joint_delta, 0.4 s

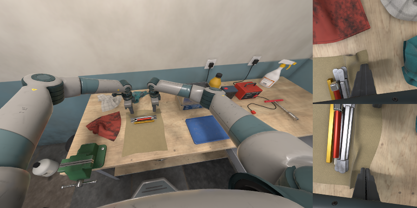R joints 67 18 -82 77 68 -86 -32, 661 -68 914, 0 1 -100, 100 1 0, 1. L joints 86 20 -116 79 -89 62 -29, 664 111 914, 0 0 -100, 100 0 0, 0. Torso joints 858. Base. Head -8 48. Camera 134 -11 1581, 66 -9 -75, -14 -99 0

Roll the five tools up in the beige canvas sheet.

R503487502462503506476505 L492488506459511504471502
